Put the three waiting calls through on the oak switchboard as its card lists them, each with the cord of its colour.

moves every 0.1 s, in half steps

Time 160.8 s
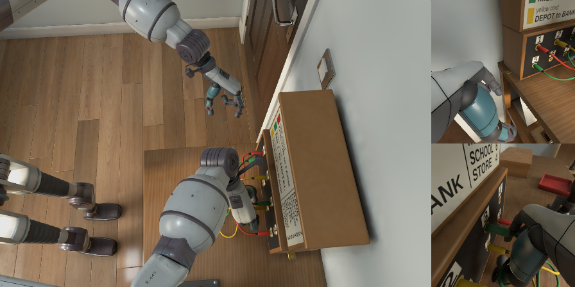C568 R536757294542590510506509401019t525530633i525585635m508554593e459670225 L513752379496589454400500509047t522488653i521396654m509446593e394674464

R452486490t500501501
R446484481498496501500t499501501
R441482473498492501500t499501501
R437478466500490500500t499501500
R436476464500490500500 L496496500
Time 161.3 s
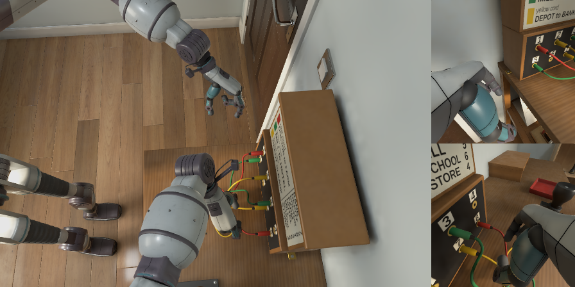C568 R520752287542590512511508401018t524531634i525585635m508554593e456667212 L513752379496589454400500509047t522488653i521396654m509446593e394674464

R437470466500490500500 L476478503500492500500
R436460472500490500500 L456460508500482500500
R431446479498488501500 L439446512500478500500
R427436484498486501500 L432442511500476500500
R427428488498486501500 L432440511500476500500
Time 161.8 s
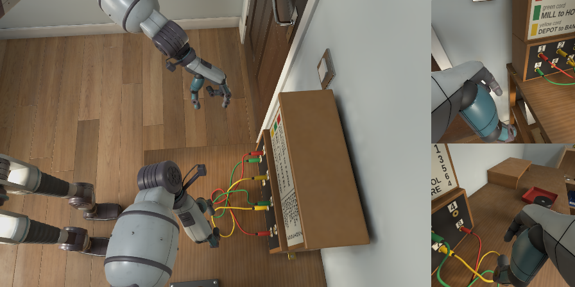C568 R502738281541590516523507403018t524531633i525585635m508554593e451659197 L500739382505589455400500491047t522488653i521396654m509446593e382667470

R430428489498486501500e484452458 L432442511501476502500
R434428491500486500500e488424470 L434440510501476502500
R436430492500488500500e489424474 L434444510499476503500
R445438494498490501500e486444478 L442448510498478501500
R456458494498492501500e490454487 L453460508499484503500
